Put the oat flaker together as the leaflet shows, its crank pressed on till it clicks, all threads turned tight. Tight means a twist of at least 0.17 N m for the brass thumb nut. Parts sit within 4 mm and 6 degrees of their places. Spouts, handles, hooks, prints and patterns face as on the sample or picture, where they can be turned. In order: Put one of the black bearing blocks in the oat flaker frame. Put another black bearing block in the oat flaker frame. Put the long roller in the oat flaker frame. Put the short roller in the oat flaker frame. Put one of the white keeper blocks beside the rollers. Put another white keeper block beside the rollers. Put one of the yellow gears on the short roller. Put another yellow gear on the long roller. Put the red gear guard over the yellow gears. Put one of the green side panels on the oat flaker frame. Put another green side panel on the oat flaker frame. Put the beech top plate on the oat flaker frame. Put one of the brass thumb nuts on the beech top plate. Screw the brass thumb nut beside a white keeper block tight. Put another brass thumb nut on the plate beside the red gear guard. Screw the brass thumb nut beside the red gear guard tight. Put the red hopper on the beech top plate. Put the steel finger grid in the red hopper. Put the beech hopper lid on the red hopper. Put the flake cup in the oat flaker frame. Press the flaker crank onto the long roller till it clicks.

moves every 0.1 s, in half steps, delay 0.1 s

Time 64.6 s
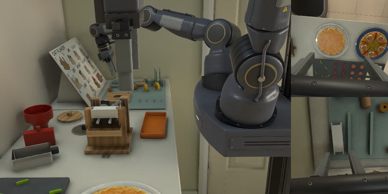C521 R454606619526597499500499400040e504535578 L493538365500600500496500400110e564468395

R508514500502500500500
R511526502
R513534501
R513530501
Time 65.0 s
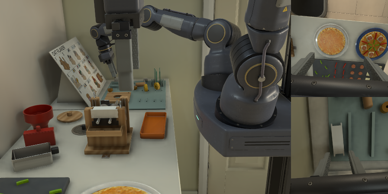C521 R456610619526596500500500400040e505535579 L493538365500600500496500400110e564468395

R510520500
R506508499
hold
hold
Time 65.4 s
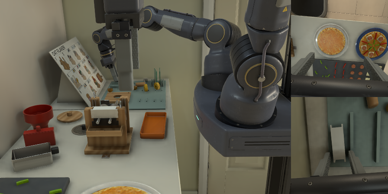C521 R457614620526596500500500400040e505535580 L493538365500600500496500400110e564468395

R501498498500498500482
hold
hold
R502498500
hold
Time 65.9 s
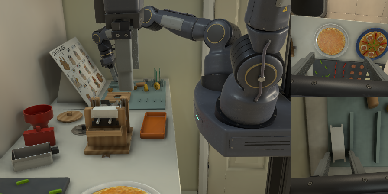C521 R457614619526596500501500400027e505535579 L493538365500600500496500400110e564468395

hold
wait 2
R502484500
R502466493
R503448468
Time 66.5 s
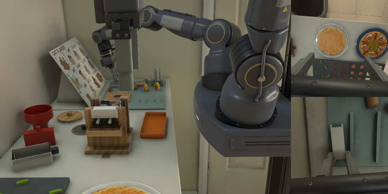C521 R457612620526596500501500400026e506533579 L493538365500600500496500400110e564468395

R504440439
R506440412
R506452398500502500500e521416474
R506460389
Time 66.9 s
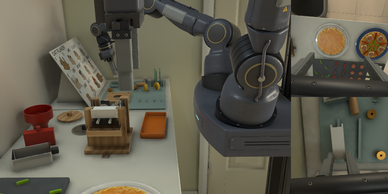C521 R458601606526597501501500400026e510514575 L493538365500600500496500400110e564468395

R506464389
R506468389
R506470389
R508472387500502498500
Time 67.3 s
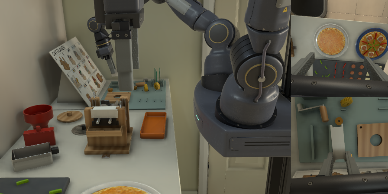C521 R459595583526597501500501400026e512502568 L493538365500600500496500400110e564468395

R506474389
R504476390
R504476390498502500500
R506474388
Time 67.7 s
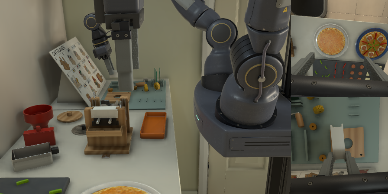C521 R459590560527596501499501400026e513495560 L493538365500600500496500400110e564468395

R506476388
R506476388e494486465
R506478389e492490465
R504478390500502500500e489492462
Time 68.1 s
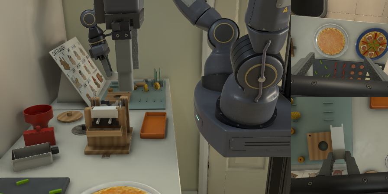C521 R460585537526596500498500400026e512491552 L493538364500600500496500400110e564468395

R504478390
R504478388
R504478386
R504480386
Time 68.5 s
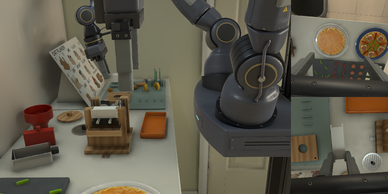C521 R461581514526596500498501400026e509490542 L493538364500600500496500400110e564468395

R503480390498502500500
R504480388
R502482388500502500500
R499490393
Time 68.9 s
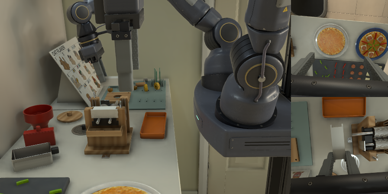C521 R461577490526596499497500400026e505491529 L493538364500600500496500400110e564468395

R496500406
R498514441
R499524480
R500520500
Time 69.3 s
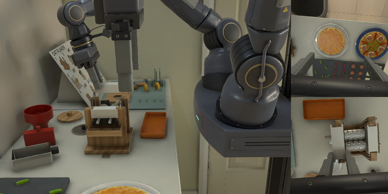C521 R460578474527596500496501400026e502495520 L493538364500600500496500400110e564468395

hold
hold
hold
hold
